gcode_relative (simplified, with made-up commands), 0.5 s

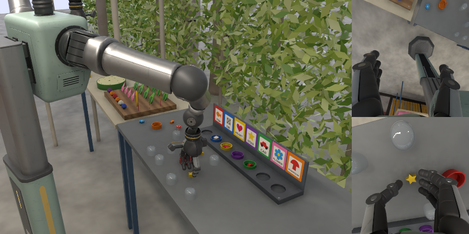R 374 -387 36, 1 3 -100, 41 91 3, 35, tips 0 -26 145, 23 26 146, 0 26 146, -23 25 146. L 300 261 460, -1 -1 -100, 1 -100 1, 126, tips 0 76 145, 23 -74 147, 0 -74 147, -23 -74 147. Base. Camera -397 -1148 780, 61 67 -43, 73 -68 -2

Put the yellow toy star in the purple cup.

T1 G91 G1 X0.2 Y-0.3 Z-14.6 A0.0 B0.2 C0.3 S9.9
T1 M100 (thumb) 0.0 5.8 0.3
T1 M100 (index) 0.0 -10.1 0.3
T1 M100 (middle) 0.0 -10.8 0.0
T1 M100 (ring) 0.0 -7.1 0.2
